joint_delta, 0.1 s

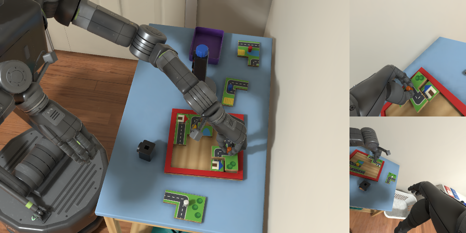R joints 123 44 -80 132 -97 97 -93, 402 -123 283, 0 0 -100, 100 0 0, 96, tips 15 -12 123, 21 106 124, 4 106 125, -13 107 122, -28 104 102. L joints 71 20 -50 67 27 -76 44, 705 173 52, 0 0 -100, -98 -19 0, 7, tips 15 -35 124, 24 -54 126, 7 -60 125, -10 -41 63, -22 -39 57. Torso joints 179. Base. Camera 868 -474 1162, -27 50 -82, 88 48 1

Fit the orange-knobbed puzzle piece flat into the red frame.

L493510497516500514486493t501496499i500502499m500502499r500500500l500500500 B500500500
